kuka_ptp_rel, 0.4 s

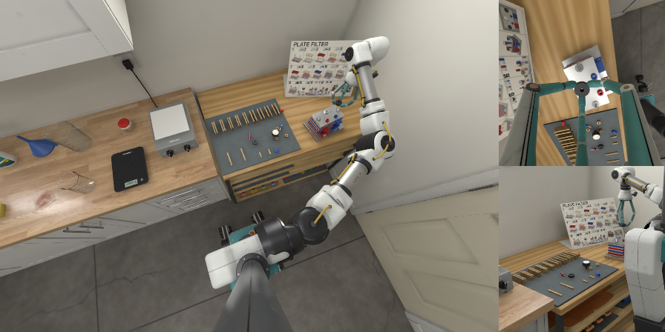R joints 92 71 -69 64 81 -108 -141, 516 -703 178, -1 1 -100, -68 73 1, 25, tips 0 -18 198, 16 9 198, -17 10 199. Torso joints 334. Base. Camera 71 -32 973, 34 -13 -93, -36 -93 -1

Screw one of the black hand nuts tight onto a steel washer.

PTP_REL {A1 -1.07, A2 0.42, A3 -2.24, A4 -1.46, A5 1.10, A6 3.32, A7 -1.57}
GRIP(10.3)
SET_index({index_x -0.7, index_y 1.2, index_z 0.4})
